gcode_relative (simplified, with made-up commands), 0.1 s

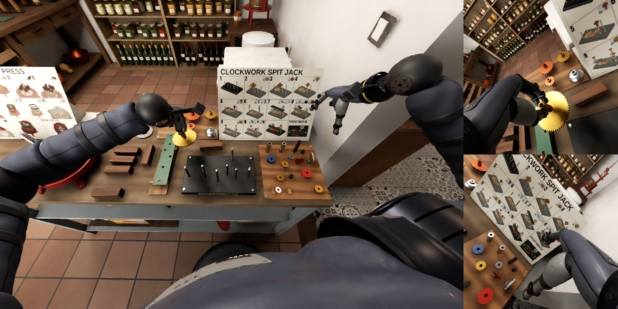R 417 -425 1044, 0 0 -100, 100 0 0, 96, tips 15 -12 123, 24 105 124, 6 106 125, -10 41 66, -22 39 60. L 563 38 972, 4 -1 -100, -99 13 -4, 6, tips 15 -37 124, 24 -58 125, 6 -58 125, -10 -42 57, -22 -41 52. Base. Camera 120 -21 1404, 55 -16 -82, -28 -96 0

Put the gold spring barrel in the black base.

T2 G91 G1 X-21.5 Y-7.3 Z5.1 A0.0 B0.0 C0.0 S0.0
